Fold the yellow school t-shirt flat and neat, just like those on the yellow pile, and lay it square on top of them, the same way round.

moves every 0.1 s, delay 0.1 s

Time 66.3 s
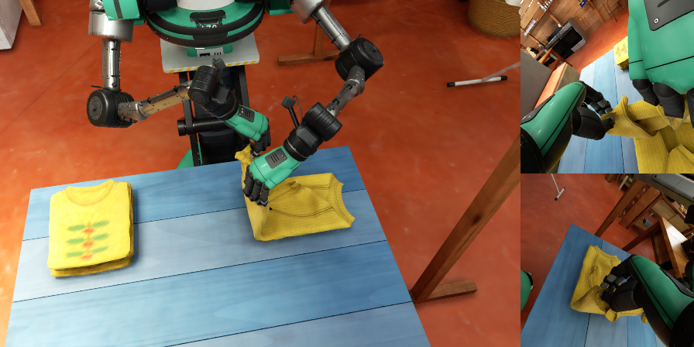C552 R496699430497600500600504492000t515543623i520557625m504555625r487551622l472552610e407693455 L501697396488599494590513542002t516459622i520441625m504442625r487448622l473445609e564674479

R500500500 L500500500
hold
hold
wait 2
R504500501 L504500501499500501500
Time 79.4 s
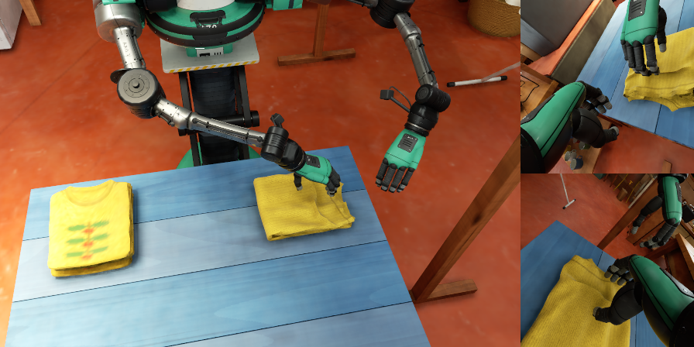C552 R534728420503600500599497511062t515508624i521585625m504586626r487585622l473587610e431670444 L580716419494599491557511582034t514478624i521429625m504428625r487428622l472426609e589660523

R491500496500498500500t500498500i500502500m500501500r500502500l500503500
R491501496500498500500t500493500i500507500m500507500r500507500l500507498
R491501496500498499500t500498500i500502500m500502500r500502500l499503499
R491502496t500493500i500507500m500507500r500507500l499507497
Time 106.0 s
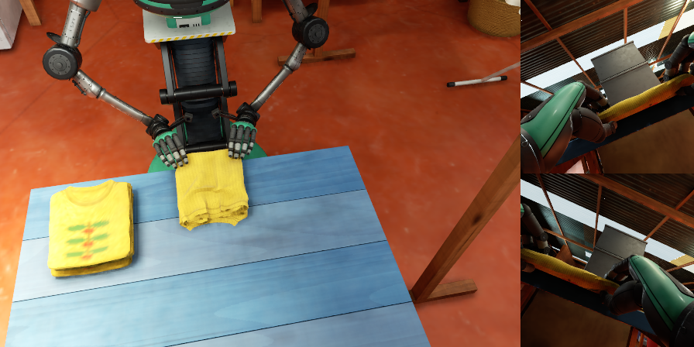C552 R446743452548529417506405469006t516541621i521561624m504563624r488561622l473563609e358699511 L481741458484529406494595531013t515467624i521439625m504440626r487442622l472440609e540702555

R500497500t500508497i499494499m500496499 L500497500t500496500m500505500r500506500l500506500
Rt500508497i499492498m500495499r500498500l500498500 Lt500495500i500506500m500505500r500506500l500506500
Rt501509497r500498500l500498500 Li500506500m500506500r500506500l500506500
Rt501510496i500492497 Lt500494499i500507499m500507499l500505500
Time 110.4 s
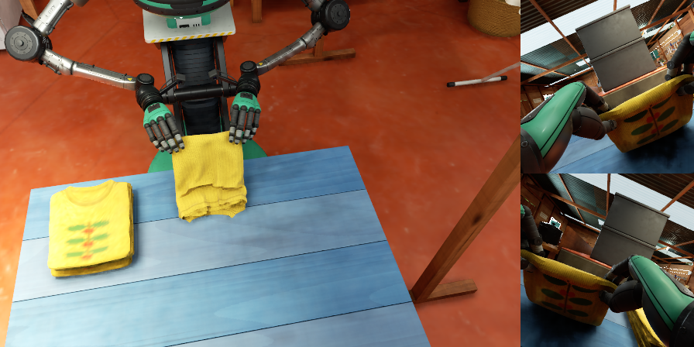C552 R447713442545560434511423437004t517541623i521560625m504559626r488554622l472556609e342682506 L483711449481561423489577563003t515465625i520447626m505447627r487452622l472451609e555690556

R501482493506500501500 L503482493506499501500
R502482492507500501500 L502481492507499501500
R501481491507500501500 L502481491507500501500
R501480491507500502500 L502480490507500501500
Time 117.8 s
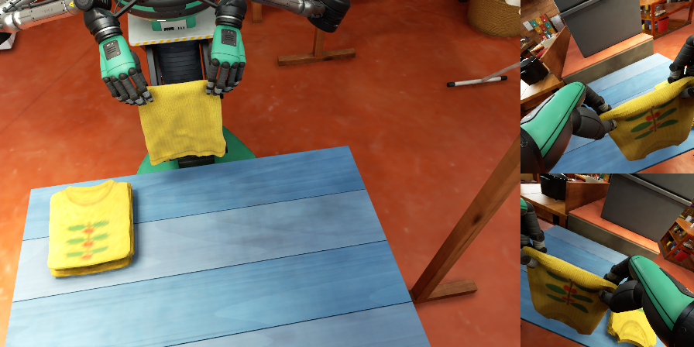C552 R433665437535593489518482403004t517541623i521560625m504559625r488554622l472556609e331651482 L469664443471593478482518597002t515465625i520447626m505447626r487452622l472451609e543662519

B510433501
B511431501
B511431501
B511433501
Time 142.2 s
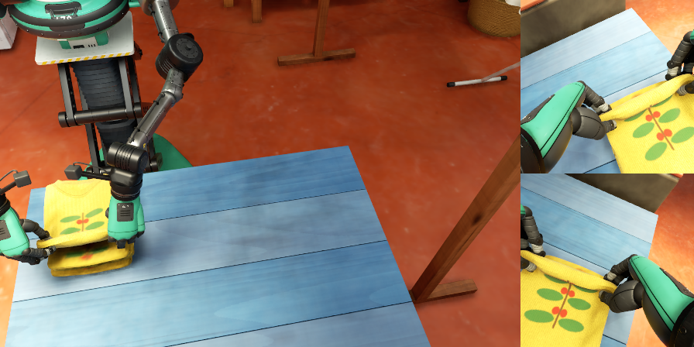C552 R380719371527590534517530406004t516540623i521560625m504559625r488554622l472555609e311664446 L416717378463590522483470594002t515465625i520447626m505447626r487452622l472451609e449669474

R502504495501500500500 L502504492501500500500
R502503495 L502504492
R502504495 L502504493
R501504495 L502503494
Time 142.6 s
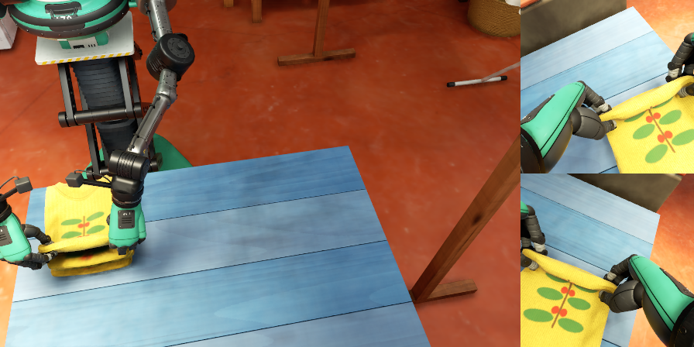C552 R381720369527590535517531406004t517540623i521560625m504559625r488554622l472555609e316663446 L417719375463590523484469594003t515465625i520447626m505447626r487452622l472451609e444666471

R501503496501500500500 L502503495501499500500
R501502497 L502502495
R501502498 L501502496501500500500
R501502498 L501502497
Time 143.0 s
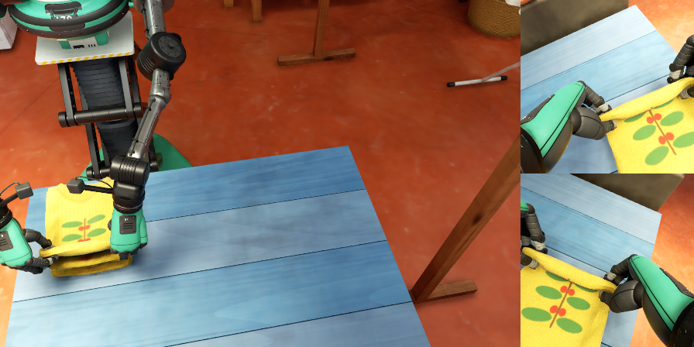C552 R381722368527590536518532407004t517540623i521560625m504559625r488554622l472555609e319663446 L418720373462589524483468593003t515465625i520447626m505447626r487452622l472451609e441664470

R501502498501501500500 L500501498
hold
hold
hold
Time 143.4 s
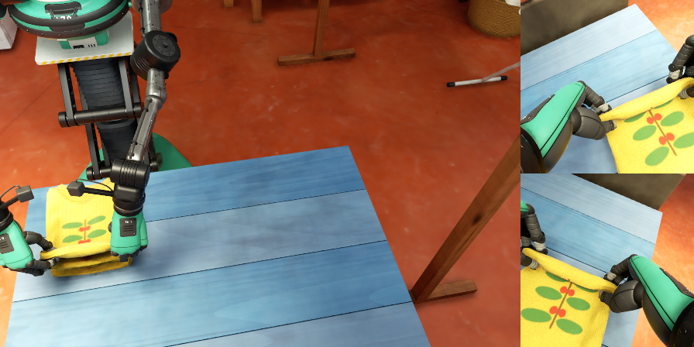C552 R382722368527589536517533407004t516540623i521560625m504559625r488554622l472555609e322662446 L418721373462589524483468593003t515465625i520447626m505447626r487452622l472451609e438662468

L500500500
hold
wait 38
R500498500498500500500t500514495i499490497 L500499499499500500500t502476491m500508496
R500498499497500500500t500513495i499491497 L500498498497500500500t502481494i500509496m500505497r500498500l500498500
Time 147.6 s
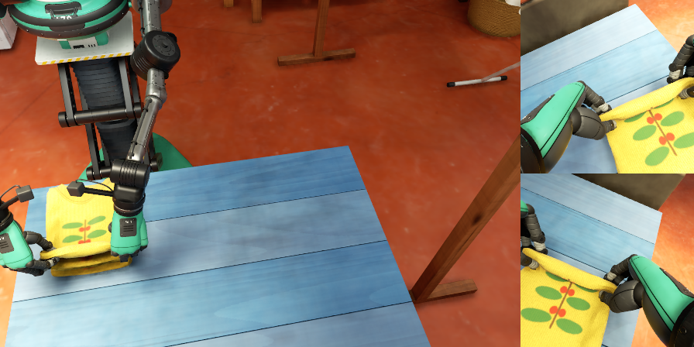C552 R381722368527589536517533407004t517540623i521560625m504559625r488554622l472555609e322662446 L418721373462589524483468593003t515465625i520447626m505447626r487452622l472451609e437662468

R500497499496499500500t500508497i499493498m500497499r500501500l500502500 L501497498496500499500t501494497i501499498m500497498r500491500l499493500
R500497498496500499500t499500499i500498499m500500499r500505500l500505500 L501497499496500499500t500496499i501498499m500498499r501494499l500491501
R500497498496500499500t499492501i500502500m500504500r500508500l500508500 L500497499496500499500t500503500i500492500m500493499r500490500l500489500
R500498499496500499500t499493501i500501500m500502500r500506500 L500498499496500500500t500501500i500497499m500497499r500495500l500495499
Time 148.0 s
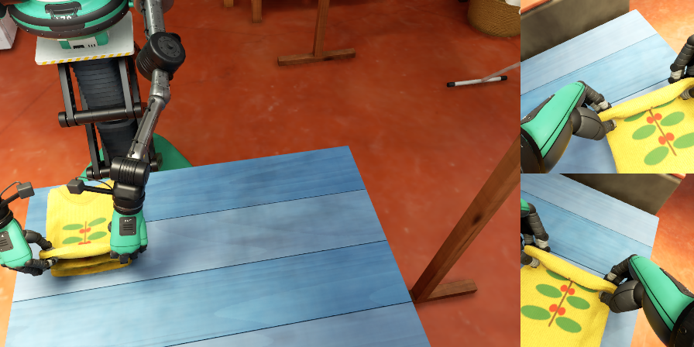C552 R382721367527591532517528405005t516539623i521560625m504559625r488555622l472557609e318663446 L418720372463591520483472595005t515464624i521444626m504444626r487446622l472445610e441664470

R501498499496500499500t499489501i500506500m500506500r500508500l500508500 L500498498496500500500t500507500i500492499m500491499r500491500l500492499
R500498498496500499500t499495500i500503500m500502500r500503500l500503500 L500497498496500500500t500502499i500498499m500498499r500497500l500497500
R500498498497500499500t500493500i500506500m500506500r500507500l500507500 L500498499496500499500t500508499i500494500m500495500r500493500l501492500
R500498498497500499500t500499500i500502500m500502500r500502500l500502500 L500498499497500499500t500503500i500498501m500498501r500496500l501496500
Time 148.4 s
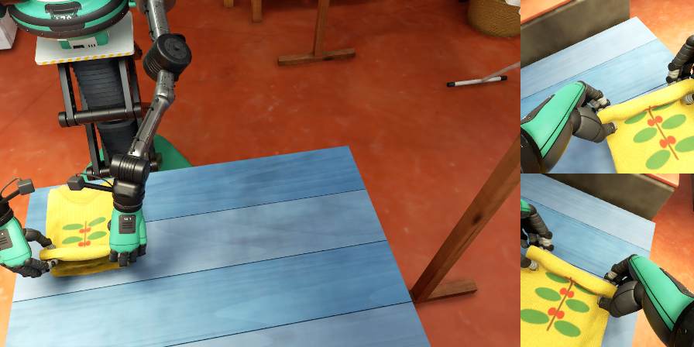C552 R382721366528592527518522404020t515529624i521564625m504564625r488564622l472566609e315664446 L418719371464592515483478596018t515469625i521437625m504436625r488438622l472436609e444666471

R501498498497500500500t500495500i500505500m500506500r500506500l500506500 L500498498497500500500t500507500i500493500m500493500r500492500l500492500
R501498498496500500500t500499500i500502500m500502500r500502500l501502500 L501497498497500500500t500502500i500497500m500497500r500496500l500497500
R501498498496500499500t500494500i500506500m500506500r500506500l501506500 L501498498496500499500t500506500i500494500m500493500r500493500l500493500
R500498498497500499500t500498500i500502500m500502500r500502500l500502500 L500498498496500499500t500502500i500498500m500498500r500498500l500498500
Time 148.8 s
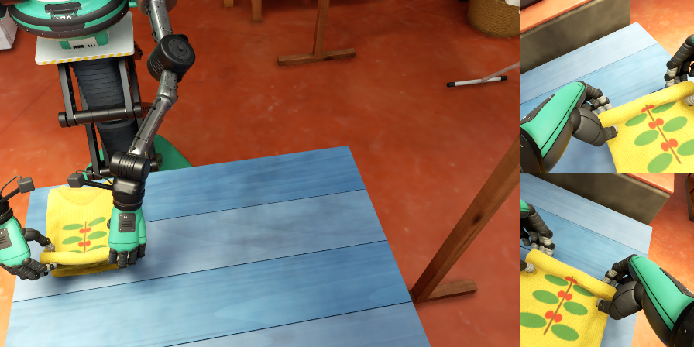C552 R382720365529593522518518403028t515525624i521568625m504569625r488569622l472571609e314665447 L418718370465593511483482597028t515475624i521431625m504432625r487431622l472429609e446668472

R500498498497500499500t500494500i500506500m500506500r500506500l500506500 L500499499497500500500t500506500i500494500m500494500r500494500l500494500e506500502
R500498497497500500500t500498500i500502500m500501500r500502500l500502500 L501499499497500500500t500502500i500498500m500498500r500498500l500498500
R500499497496500500500t500494500i500506500m500506500r500506500l500506500e496498500 L501498498496500499500t500506500i500494500m500494500r500494500l500494500
R501498498496500499500t500498500i500501500m500501500r500501500l500502500 L500498498496500499500t500503500i500498500m500498500r500498500l500498500
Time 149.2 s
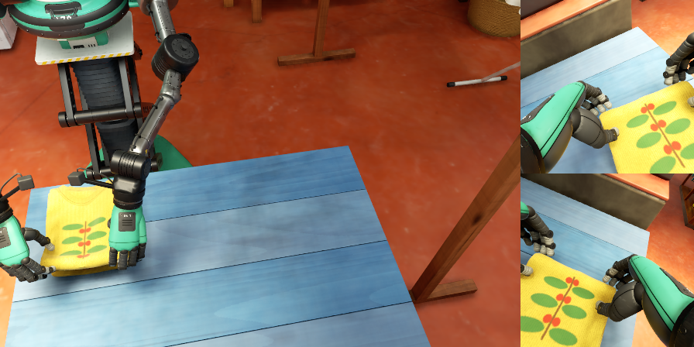C552 R382719363530594518518513402038t515521624i521574625m504573625r488574622l473576609e312665447 L418718369466594506482488598038t515479624i521426625m504427625r487426622l472424609e449668474

R500498498497500499500t501494500i500506500m500506500r500506500l500506500 L500498498497500500500t500506500i500494500m500494500r500494500l500494500
R500499497497500499500t501498500i500501500m500501500r500502500l500501500 L500498498497500500500t500502500i500498500m500498500r500498500l500498500
R500499496497500499500t500493500i500506500m500506500r500506500l500506500 L501499497497500499500t500506500i500494500m500494500r500494500l500495500
R501499497497501499500t500495500 L501499498497500499500l500496500
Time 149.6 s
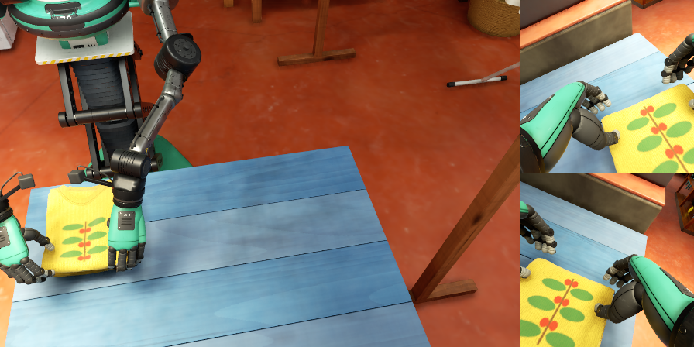C552 R382719362531594514518508402047t515516624i521578626m504578625r488579622l472581610e311665447 L418717368466594502482492598047t515484624i521422625m504422625r487421622l472419609e449669474

hold
R500499500499500500500
hold
hold
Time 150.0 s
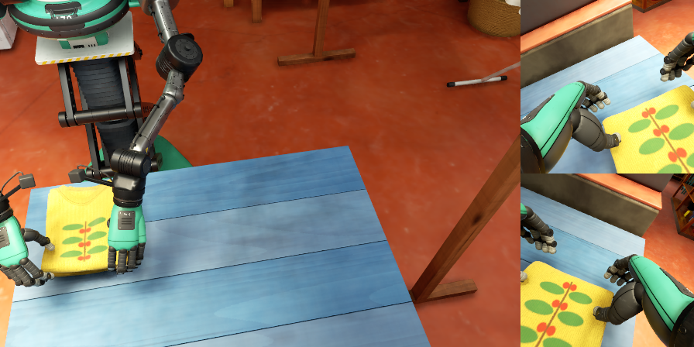C552 R383719361531594511518505402055t515511624i521582626m504582625r488582622l472585610e310665447 L419717367467594499482494598056t515488624i521418625m504418625r487417622l472415609e450669475

hold
R500496501499500500500 L500495500499500500500
R500491501498500500500 L500491501497500500500
R499488502497500500500 L500488502496500500500
R500487503496500499500 L499487503497500499500
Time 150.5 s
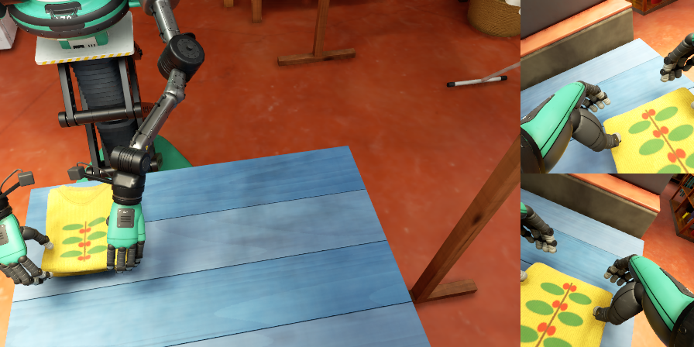C552 R383716361532595509518503402055t515511624i521582626m504582625r488582622l472585610e308665447 L419714367467594496482498598056t515488624i521418625m504418625r487417622l472415609e452670476

R499487504496500499500 L499486504497500499500
R499487504496500499500 L498487505496500499500
R498488505496500499500 L499489506495500500500
R499490507495500499500 L498491508495500500500
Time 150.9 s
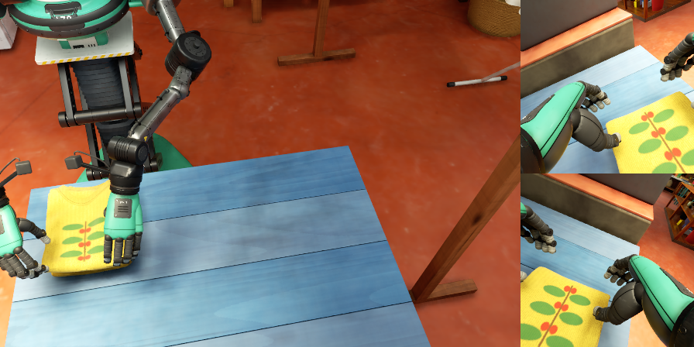C552 R382711362533594503518497402055t515511624i521582626m504582625r488582622l472585610e304665447 L418710369468595492482502598056t515488624i521418625m504418625r487417622l472415609e455670478

R498493510495500499500 L498493511495500499500
R497495515494500499500 L497494515494500499500
R496496520494500499500e476501507 L496496520494500499500
R495496524494500499500 L496496524494500499500
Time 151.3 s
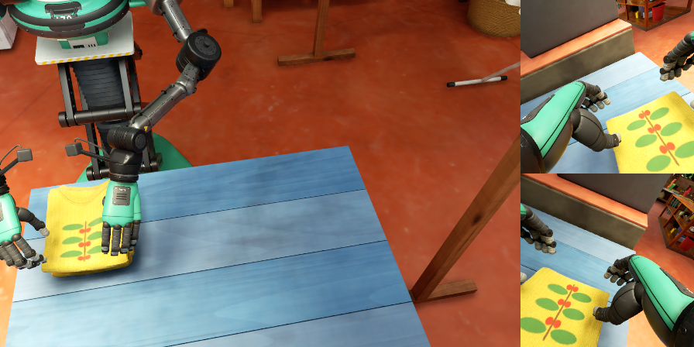C552 R381708368534594495517488402055t515511624i521582626m504582625r488582622l472585610e295666450 L417707374470594483482512598056t515488624i521418625m504418625r487417622l472415609e463673484

R494497528494500499500 L495497528494500499500
R494498530494500499500 L494497529494500499500
R494498529494500499500 L494498529494501499500e519505522
R495499527494499499500 L494499528494501499500
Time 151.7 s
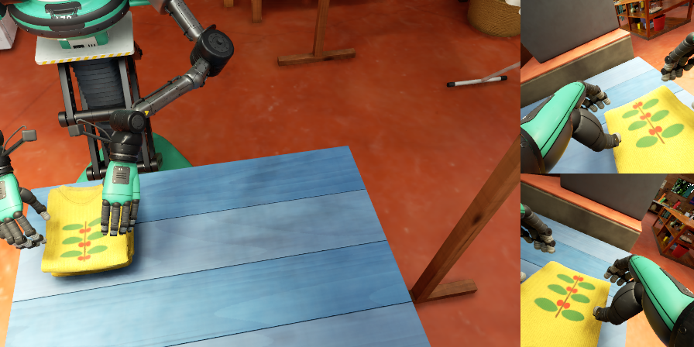C552 R379707377535593487517480404056t515511624i521582626m504582625r488582622l472585610e287667453 L415706384472593476482520596056t515488624i521418625m504418625r487417622l472415609e468676491

R495501525495499499500 L495501526494501500500
R496502523495500499500 L495501523495500500500
R496503521496500499500 L496503521496500499500
R497505520496500499500 L495505520496500499500
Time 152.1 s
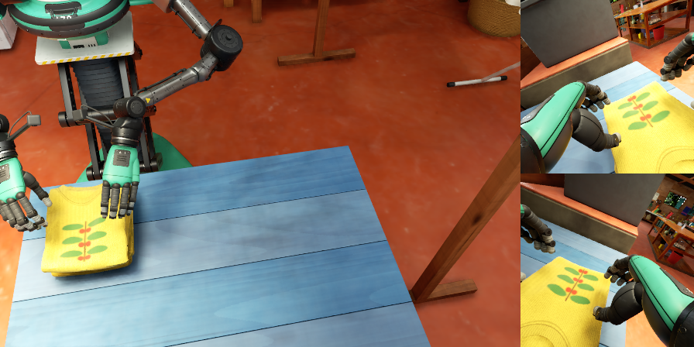C552 R377707387537591480517472406056t515511624i521582626m504582625r488582622l472585610e279670458 L413706394472591468482528594056t515488624i521418625m504418625r487417622l472415609e474679499

R497506519496500499500e489504509 L495506519496500499500
R497507518496500499500 L496506517496500499500
R497507515496500499500 L497506515496501500500
R498507514497500500500 L497506514497501500500
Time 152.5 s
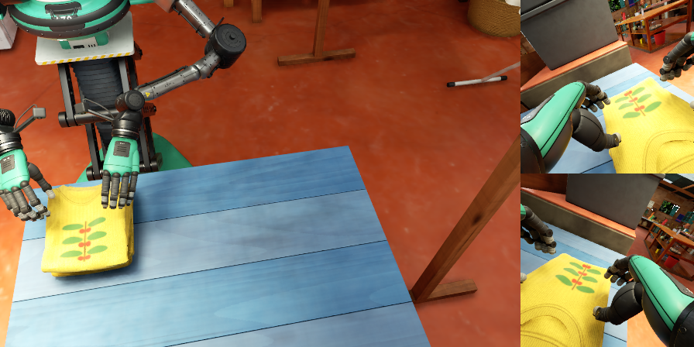C552 R376710394538589474517466407056t515511624i521582626m504582625r488582622l472585610e275672462 L412708401474589463483534593056t515488624i521418625m504418625r487417622l472415609e476682506

R499506512497500500500 L497506513497500499500
R499505511 L497505511
R498503507499500500500 L498503506499500500500
L499501502
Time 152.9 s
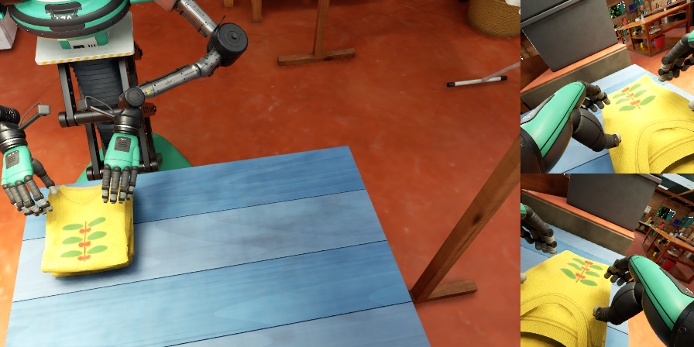C552 R375712399538588471516463409056t515511624i521582626m504582625r488582622l472585610e273674465 L411710405474588460483537591056t515488624i521418625m504418625r487417622l472415609e477684510

R500500500
hold
hold
R499504500 L500505500e501498500
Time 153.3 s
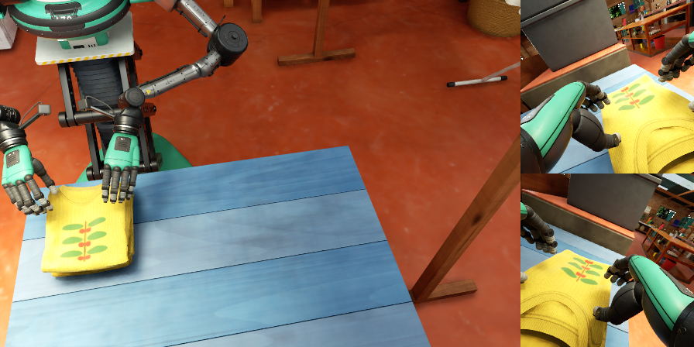C552 R375712399538588471517463409056t515511624i521582626m504582625r488582622l472585610e272675466 L410711405474588460483537591056t515488624i521418625m504418625r487417622l472415609e477684511

R498508500 L500509500
R497511500 L500511500
R498510500 L499511500
R498509499 L499510500
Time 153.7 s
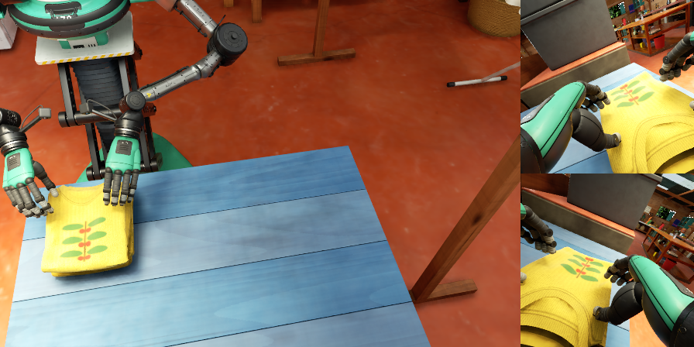C552 R374716399538588471517463409056t515511624i521582626m504582625r488582622l472585610e272675466 L410714405474588460483537591056t515488624i521418625m504418625r487417622l472415609e477684511

R499508499 L500508501
R499507500 L500507501
R500507501 L500506500
R500506500 L500505500
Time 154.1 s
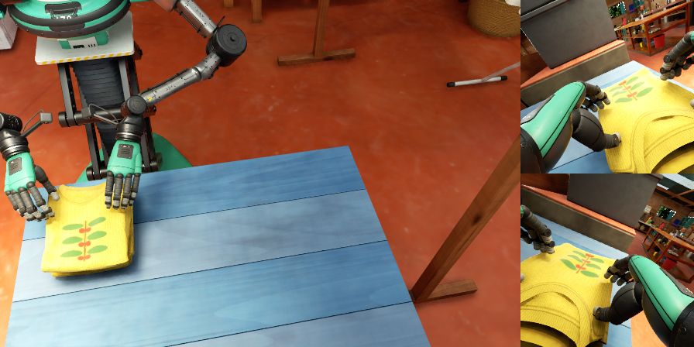C552 R374719399538588471517463409056t515511624i521582626m504582625r488582622l472585610e272677467 L410718405474588460483537591056t515488624i521418625m504418625r487417622l472415609e476686512

R500505500 L500504500
L500503501
hold
R499500502 L500500501
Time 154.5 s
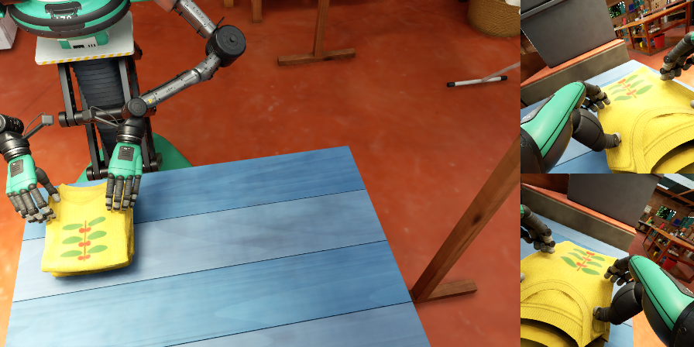C552 R374720399538588471517463409055t515511624i521582626m504582625r488582622l472585610e273677468 L410719406474588460483537591056t515488624i521418625m504418625r487417622l472415609e476686512

L500500502
R500500503 L500500503
R500500504 L500499503
R500500505 L500499503t501501500
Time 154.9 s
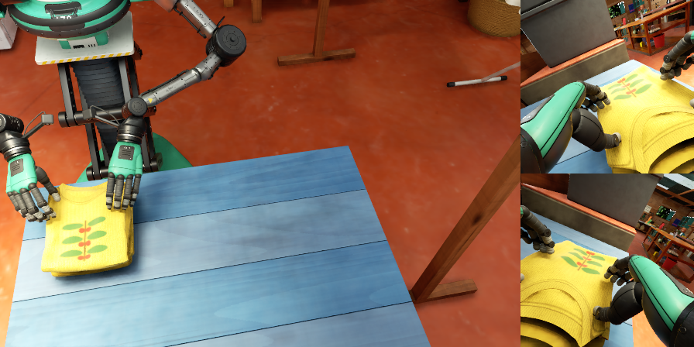C552 R374721400538588471517463409055t515512624i521582626m504582625r488582622l472585610e272678468 L410719406474588460483537591056t515488624i521418625m504418625r487417622l472415609e476686513

R500500506 L500500504
R500500506 L500500505
R499500506t499499500 L500499506
Lt499500500
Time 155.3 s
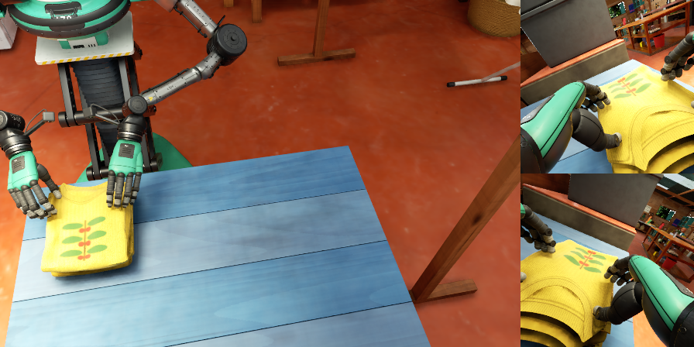C552 R374721402538588471517463409055t515512624i521582626m504582625r488582622l472585610e271678469 L410719408474588459483537591056t516489624i521418625m504418625r487417622l472415609e477686514

R500499502t499498500
hold
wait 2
R500501500 L500501500
R500502500 L500502500
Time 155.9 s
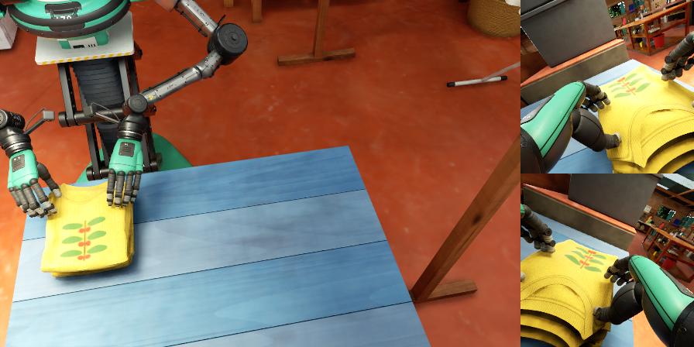C552 R374720402538588471517463409055t515511624i521582626m504582625r488582622l472585610e271678469 L410719409474588460483537591056t515489624i521418625m504418625r487417622l472415609e477686514

R500503500 L500503500
R500503500 L500503500
R500503501t500498500
R500503501 L500502501
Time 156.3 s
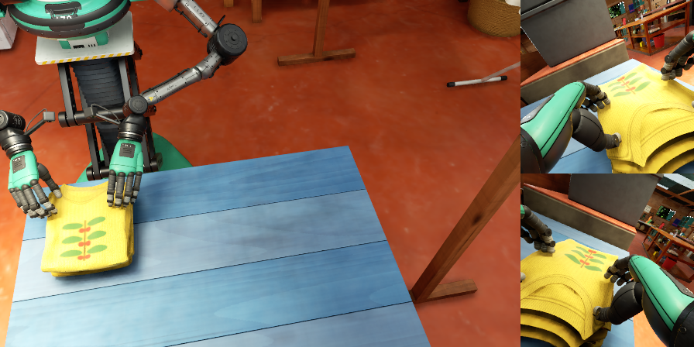C552 R374721402538588471517463409055t515512624i521582626m504582625r488582622l472585610e271678469 L410720409474588460483537591056t515489624i521418625m504418625r487417622l472415609e477687514

R500503500
L500501500
hold
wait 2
Rt499497500
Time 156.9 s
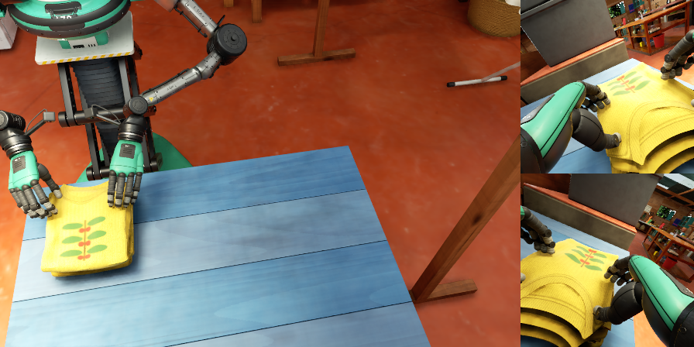C552 R374722402538588471517463409055t515512624i521582626m504582625r488582622l472585610e271678469 L410721409474588460483537591056t515489624i521418625m504418625r487417622l472415609e477687514

Rt499496500 L500500499t500500501
hold
hold
Lt501500500
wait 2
R500502500
R500501501t499496501 L500501500t500500499
Re499498499
R500501501 L500500501
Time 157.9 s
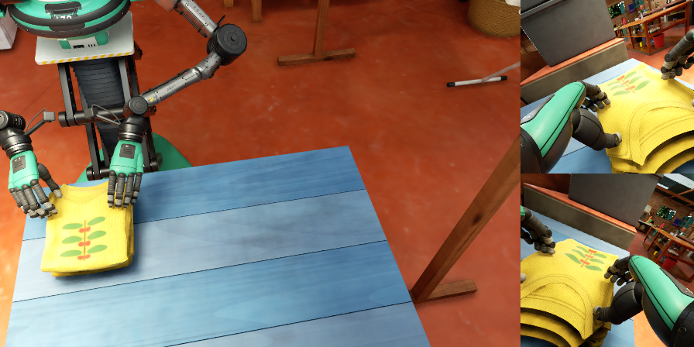C552 R374721402538588471517463409055t515512625i521582626m504582625r488582622l472585610e271678469 L410721409474588460483537591056t515488624i521418625m504418625r487417622l472415609e477687514

R500501502t499495500 L500500501
L500500502
R500501503 L500500502
R500501503t499494499 L500500503t499501500
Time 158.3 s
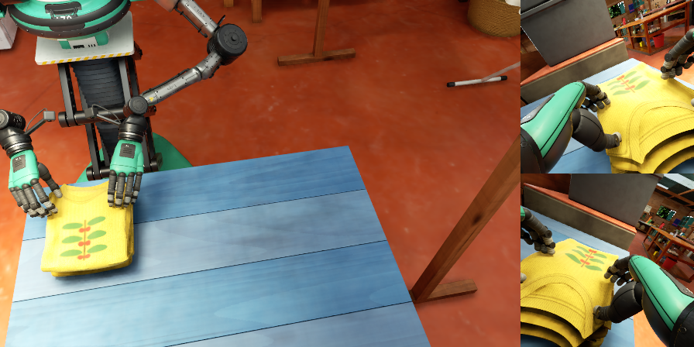C552 R374721403538588471517463409054t515513625i521582626m504582625r488582622l472585610e271678469 L410721409474588460483537591055t516488624i521418625m504418625r487417622l472415609e477687515

R500501504 L500500503
R500501504 L500500503
R500501505 L500500504t499501501
R500501504t500496500 L500500504
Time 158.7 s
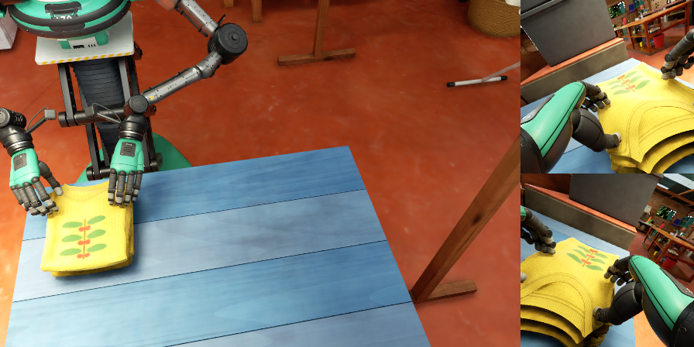C552 R374721405538588471517463409057t515510624i521582626m504582625r488582622l472585610e271678470 L410721411474588459483537591056t515489624i521418625m504418625r487417622l472415609e477687516

R500501503 L500500503
Lt500501500
hold
Rt500497500
hold
R500499501 L500498500
R500496501 L500495500
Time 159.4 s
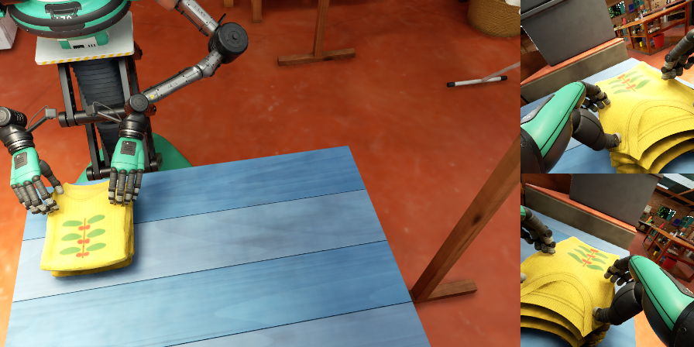C552 R374722405538588471517463409057t515510624i521582626m504582625r488582622l472585610e271678470 L410721411474588460483537591056t515489625i521418625m504418625r487417622l472415609e478687516

R500493500t499498500 L500493500
R500491499 L500491500t500499500
R500490499t500502500 L500490500
R500489500501500500500t500503500 L500489500501500500500
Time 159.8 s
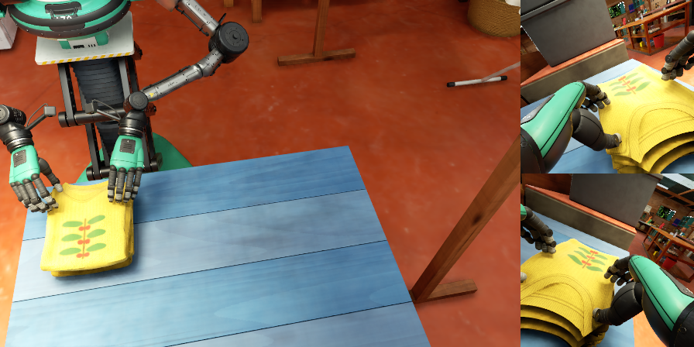C552 R374719405538588471517463409058t514508624i521582626m504582625r488582622l472585610e270677469 L410718411474588459483537591056t515489625i521418625m504418625r487417622l472415609e478686516

R500488500 L500489500
R500487500 L500487500e504492495
R499486500501500501500t500498500i500503500m500503500r500503500l500502500 L501486500501500500500t500502500i500498500m500498500r500498500l500498500
R498484499502500502500 L503484500502500499500
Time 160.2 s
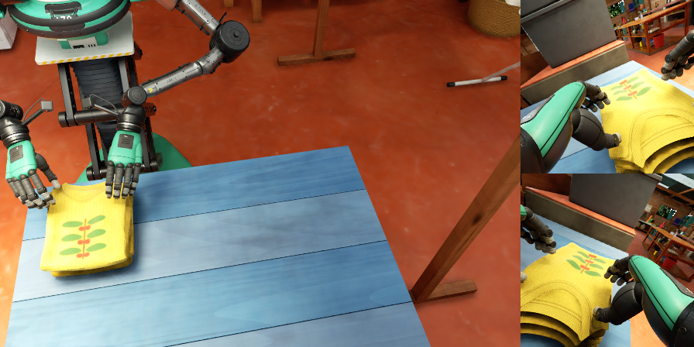C552 R374714405538588472517464408056t515511624i521582626m504582625r488582622l472585610e270675468 L410713411474588460483536592056t515489625i521418625m504418625r487417622l472415609e480683514

R495482498502501503500t500495500i500505500m500505500r500505500l500505499 L506483500503499498500t500505500i500495500m500495500r500495500l501498500
R492480497502501503500e496485495 L510481500504499497500l501499500
R488479496502501504500t500496500i500504500m500504500r500505500l500504499 L515481500504499497500t500505500i500495500m500495500r500495500l500496499
R485479495503501505500t500496500i500504500m500504500r500504500l500503499 L519480500504499497500t500505500i500496500m500496500r500496500l500495499
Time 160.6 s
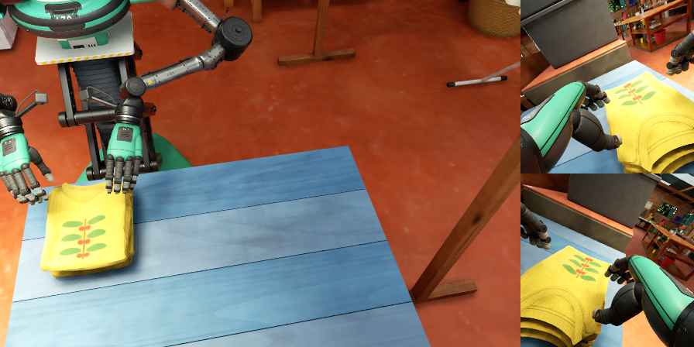C552 R372708405535590474517467407064t515507624i521587626m504587625r487587622l472589609e269672467 L413708412476590464483533593064t515492625i521413625m504413625r487413622l473413609e481680513

R484480494503501505500t500495500i500505500m500505500r500505500 L521481501504499497500t500505500i500496500m500495500r500495500
R483481494503501504500t500495500i500505500m501505500r500505500l500504498 L521482502504499497500t500505500i500495500m500495500r500495500l500496498
R484484495502501504500t500496500i500504500l500503499 L521484503504499497500t501505500i500495500m500495500r500495500l500496498
R485486496502501504500t500495500i500505500m500505500r500505500l500503499 L521486503504499497500t501505500i500495500m500495500r500495500l500495498
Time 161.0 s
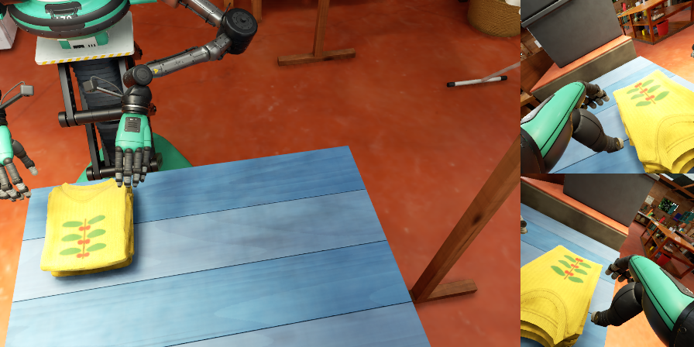C552 R364699402528593477517472406076t515501624i521593626m504593625r487593622l472594607e265664467 L422699412481593469483528594077t514499625i521407625m504407625r487406622l473407608e486673514

R487487497503500503500t500495500i500504500m500505500l501502499 L520487504503499497500t500505500i500496500m500495500r500496500l500495498
R487488498503500503500t500495500i500505500m500505500r500505500l500504498 L520488504503499498500t500504500i500496500m500496500r500496500l500496499
R487489499503501503500t501496500i500504500m500504500r500504499l500505498 L520489505504499498500t500505500i500495500m500495500r500495500l500497498
R487490500502501503500t501496500i500504500m500504500r500504499 L521490505504499498500
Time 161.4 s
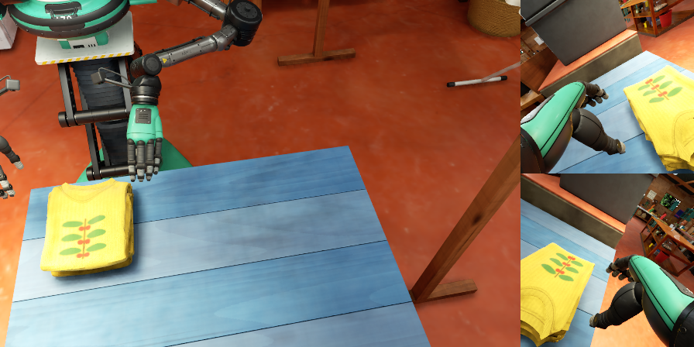C552 R359695401524595480518475405087t514496624i521598626m504598625r487598622l473597606e264661467 L429695414484595472483525595087t515504625i521402625m504402625r487402622l473402606e488669516

R488491500502500503500t500496500i500504500m500505500r500505500l500504498 L520491505503500498500t500504499i500496500m500496500r500496500l499496498
R488492501502500503500 L520493506503500498500
R489494501502500503500t500497499i500502499m500504500r500504500l500503498 L518494506t500503499i500498499m500497500r500497500l500497499
R490495501502501502500 L517494505502499499500
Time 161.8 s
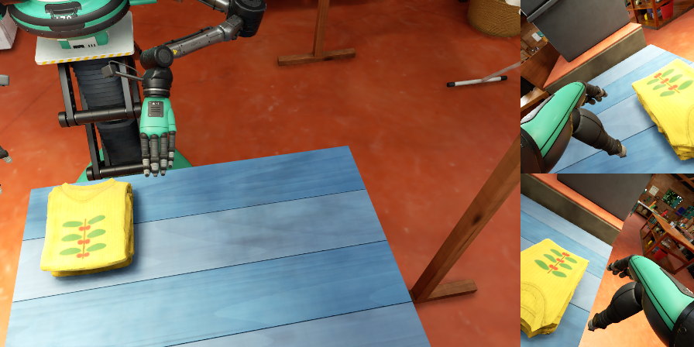C552 R354691401520596483518479404096t515491624i521602625m504603625r487604622l472602604e262658468 L437692416487596477483521596096t515509624i522397625m504397625r487397622l472397603e491664519

R491496501502501502500t500497499i500504499m500503500r500502500l500502499 L516495505503499499500t500503499i500496499m500497500r500497500l500499499
R492496501 L514496504
R493497500501500501500 L510497503502500499500t500501500
L505499502
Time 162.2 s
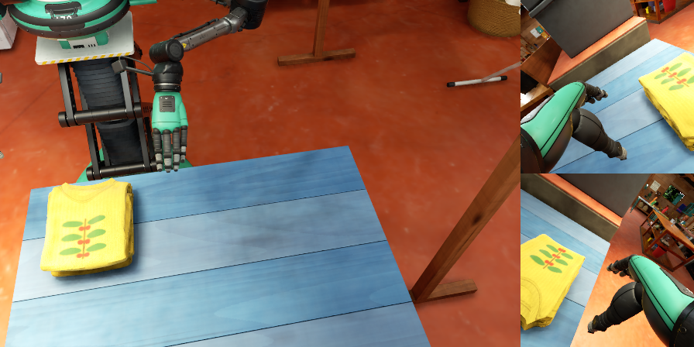C552 R350690402518597485517482403096t515488623i521603625m504606626r487607622l472603603e260657470 L444690419489597480482518597096t515512623i521397625m504394625r487393622l472398604e493661523

R499500500
hold
hold
hold
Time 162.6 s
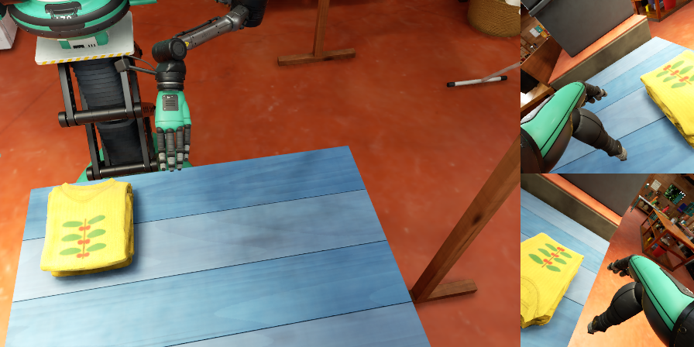C552 R349689402517597485518482403096t515488623i521604625m504607626r487607622l472604602e259656470 L445690419489598481482517597096t515512623i521396625m504394625r487393622l472399604e493660523

hold
hold
hold
hold
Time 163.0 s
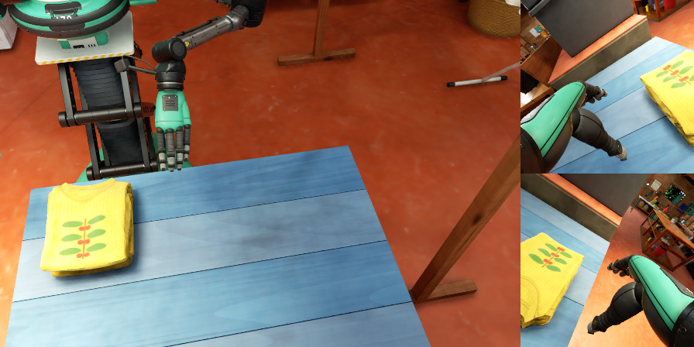C552 R349689402517597485518482403096t515488623i521604625m504607626r487607622l472604602e260656470 L445690419489598481482517597096t515512623i521396625m504394625r487393622l472399604e493660523

hold
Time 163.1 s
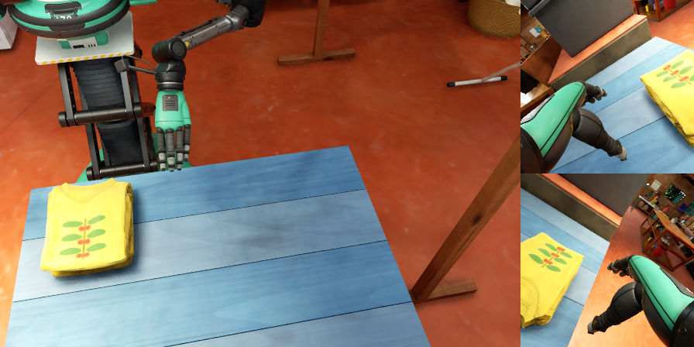C552 R349689402517597485518482403096t515488623i521604625m504607626r487607622l472604602e260656470 L445690419489598481482517597096t515512623i521396625m504394625r487393622l472399604e493660523

hold
hold
hold
hold
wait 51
done
